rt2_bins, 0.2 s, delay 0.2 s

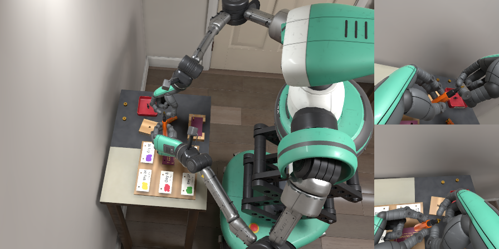R 498 -28 848, -12 48 -87, 86 -40 -33, 11, tips 17 29 106, 18 65 108, 6 43 74, -10 41 66, -21 39 59. L 497 0 821, 15 -87 -46, -98 -17 0, 10, tips 15 -31 126, 24 -57 126, 5 -56 126, -10 -43 57, -21 -39 54. Base. Camera 381 687 1988, 3 -52 -85, -99 -11 4

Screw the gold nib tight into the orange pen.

0 128 128 128 131 92 194 227 128 128 128 128 128 128 128 128 128 128 128 128 128 128 128 128 128 128 128 128 128 255 128 128 128 128 128 128 128 128 128 128 128 128 128 128 128 128 128 128
